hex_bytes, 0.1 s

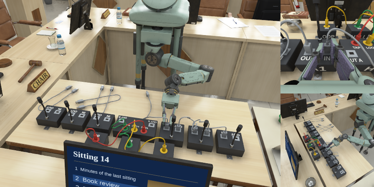R 140 752 792, -19 31 -93, -98 0 19, 17. Base. Camera 827, 1 60 80, 100 -1 0

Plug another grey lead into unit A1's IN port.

800800800800800800BB8800800800
